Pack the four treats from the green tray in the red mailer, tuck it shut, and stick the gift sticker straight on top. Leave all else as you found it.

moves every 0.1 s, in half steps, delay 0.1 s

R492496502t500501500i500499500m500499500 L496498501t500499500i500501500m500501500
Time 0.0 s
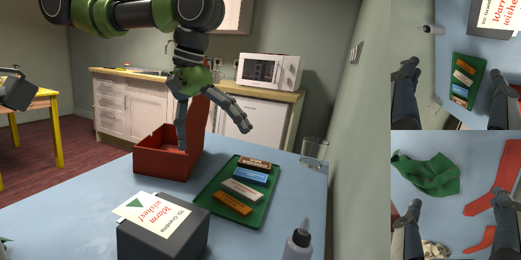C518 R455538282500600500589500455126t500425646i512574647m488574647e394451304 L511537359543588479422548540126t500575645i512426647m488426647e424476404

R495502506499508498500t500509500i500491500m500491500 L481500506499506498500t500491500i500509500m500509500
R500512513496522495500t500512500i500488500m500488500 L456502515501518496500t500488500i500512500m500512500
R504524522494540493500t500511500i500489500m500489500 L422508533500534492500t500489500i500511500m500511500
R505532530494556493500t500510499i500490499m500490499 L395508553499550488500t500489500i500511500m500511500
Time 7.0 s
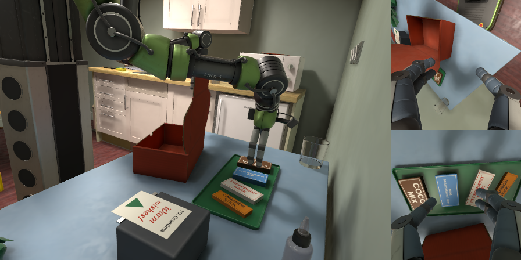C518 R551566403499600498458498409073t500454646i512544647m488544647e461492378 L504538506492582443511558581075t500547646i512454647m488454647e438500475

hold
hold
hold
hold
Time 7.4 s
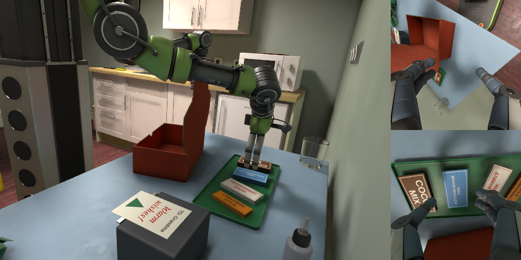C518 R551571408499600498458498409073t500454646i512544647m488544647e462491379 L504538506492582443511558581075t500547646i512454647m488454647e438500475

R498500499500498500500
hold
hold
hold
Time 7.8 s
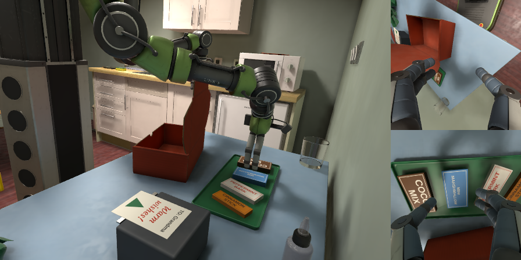C518 R551571408499600498459498409073t500454646i512544647m488544647e462491379 L504538506492582443511558581075t500547646i512454647m488454647e438500475

R498516499
R498534499
R498544499
R498540499
R498534499
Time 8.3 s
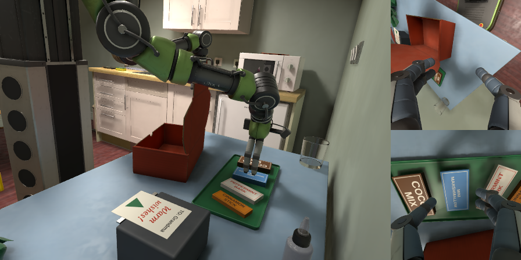C518 R551575408499600498459498409073t500454646i512544647m488544647e464490380 L504538506493582443511558581075t500547646i512454647m488454647e438500475

R498530499
R498528499
R498526499
R496518499
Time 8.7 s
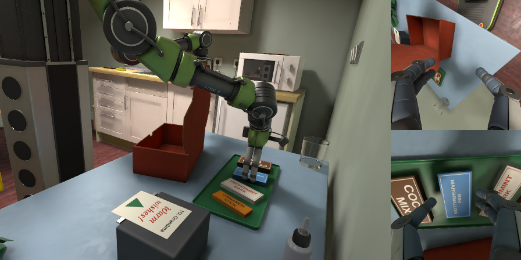C518 R551581408499600498459498409073t500454646i512544647m488544647e467489380 L504538506492582443511558581075t500547646i512454647m488454647e438500475

R498510499
R498502499
Rt500504500i500496500m500496500
R498498499500502500500t500512500i500488500m500488500
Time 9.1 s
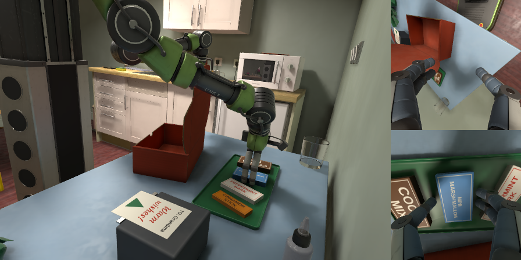C518 R551583408499600498459498409073t500454646i512544647m488544647e468488380 L504538506492582443511558581075t500547646i512454647m488454647e438500475

hold
Rt500512500i500489500m500489500
Rt500503499i500498499m500498499
Rt500506499i500496499m500496499
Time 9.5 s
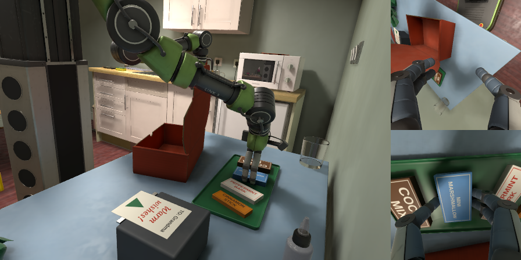C518 R551583408499600499458498409054t500463646i512535647m488535647e468488380 L504538506492582443511558581075t500547646i512454647m488454647e438500475

Rt500508498i500494499m500495499
Ri500494499m500494499
Rt500509499i500492499m500492499
R498498499t500509499
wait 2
R498474499
R494452493
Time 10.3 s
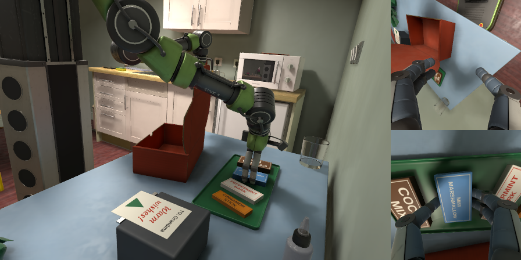C518 R551583408499600498458498409053t500464645i512535647m488535647e468488380 L504538506492582443511558581075t500547646i512454647m488454647e438500475

R473438470
R445438441501502502500
R419448413501504502500
R405454396501506502500
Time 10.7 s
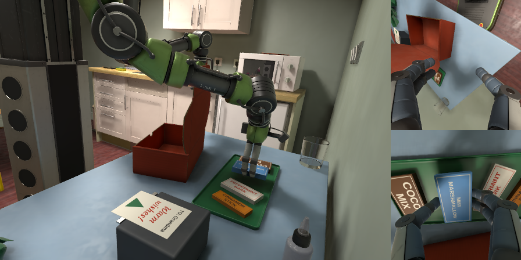C518 R548575404499600498458498409053t500464645i512535647m488535647e459493378 L504538507492582443511558581075t500547646i512454647m488454647e438500475

R397462388497506503500
R394464387494506502500
R393464389494506502500
R390462393494506502500
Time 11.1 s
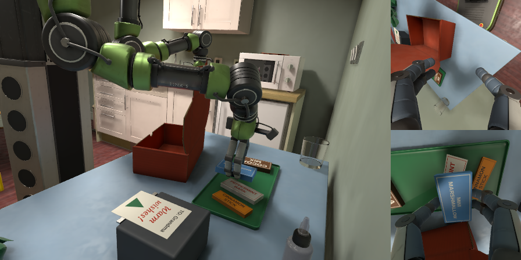C518 R532568387498600498455497411053t500464645i512535647m488535647e440499372 L504538506493582443511558581075t500547646i512454647m488454647e438500475

R384460400495506504500
R378458408495506506500
R371454421496506507500
R367450437496508509500
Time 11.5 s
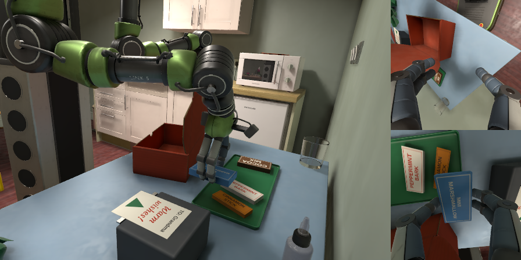C518 R514562370497600495452495412053t500464645i512535647m488535647e423501372 L504538506492582443511558581075t500547646i512454647m488454647e438500475

R362446463497508511500
R364442492500508513500
R377442536497506511500
R398448578496506509500
